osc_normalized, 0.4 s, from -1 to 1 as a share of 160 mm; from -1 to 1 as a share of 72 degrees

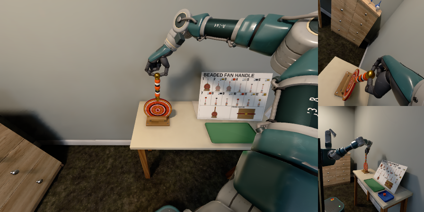R 561 -233 313, -3 -1 -100, 53 84 -2, 10, tips 17 29 106, 18 65 107, 6 44 64, -10 40 58, -21 40 52. Base. Head -25 42. Camera 129 -40 554, 67 -31 -67, -42 -91 0

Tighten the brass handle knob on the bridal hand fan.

[-0.008, 0.006, -0.009, -0.007, -0.002, -0.361, 1.00, 0.005, 0.006, 0.001, 0.005, -0.007, 0.000, 0.000, 0.006, 0.001, -0.006, 0.007, -0.005, -0.003, 0.009, -0.008, 0.000, 0.000, 0.000, 0.000, 0.000]
